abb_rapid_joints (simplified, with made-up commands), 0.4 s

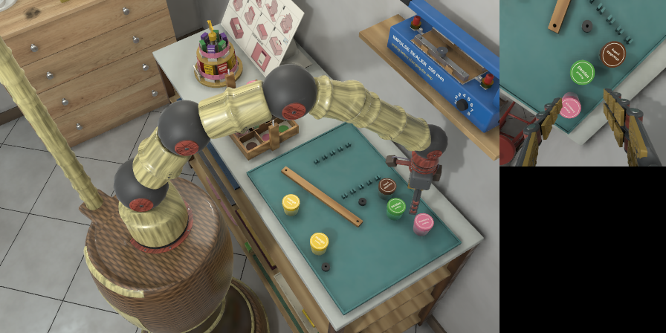R joints 46 38 26 67 2 44 22, 539 -511 955, 7 -3 -100, 93 35 6, 72. Torso joints 310. Base. Camera -272 -652 2199, 42 40 -82, 60 -80 -8
MoveAbsJ [45.8,38.0,26.1,67.2,2.5,44.1,21.9], v10, fine, tool0;
g_MoveTo 71.8;
Set_torso [309.8];
Set_base [0.0,0.0,0.0];

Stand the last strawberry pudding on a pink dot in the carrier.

MoveAbsJ [48.9,45.1,23.1,60.2,1.7,48.6,19.4], v150, fine, tool0;
Set_base [0.0,-0.1,0.0];
